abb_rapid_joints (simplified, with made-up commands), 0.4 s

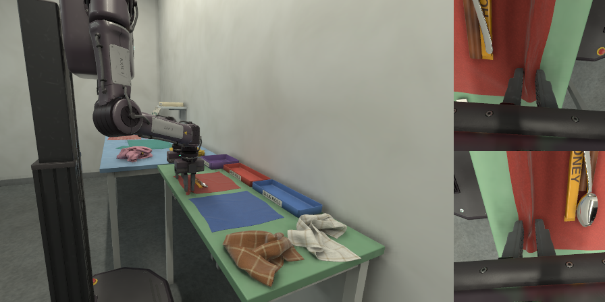R joints -3 13 -34 88 -40 -75 -15, 324 -62 13, 0 1 -100, 100 -1 0, 15. L joints -9 13 -26 92 -32 -76 -31, 328 102 13, 0 0 -100, -100 0 0, 16. Torso joints 871. Base. Camera 61 -936 365, 43 88 -21, 90 -43 3
T_ROB_R: MoveAbsJ [-2.8,13.1,-33.9,88.4,-40.3,-75.1,-15.2], v10, fine, tool0;
T_ROB_R: g_MoveTo 15.3;
T_ROB_L: MoveAbsJ [-8.9,12.8,-25.8,91.9,-32.4,-76.1,-30.9], v10, fine, tool0;
T_ROB_L: g_MoveTo 16.1;
Set_torso [870.6];
Set_base [0.0,0.0,0.0];

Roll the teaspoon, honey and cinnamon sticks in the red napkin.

T_ROB_R: MoveAbsJ [-2.2,12.8,-33.8,87.4,-40.3,-74.8,-15.5], v10, fine, tool0;
T_ROB_R: g_MoveTo 8.8;
T_ROB_L: MoveAbsJ [-8.2,12.4,-25.4,91.0,-32.7,-76.1,-31.2], v20, fine, tool0;
T_ROB_L: g_MoveTo 8.9;
Set_base [0.0,-0.2,0.0];
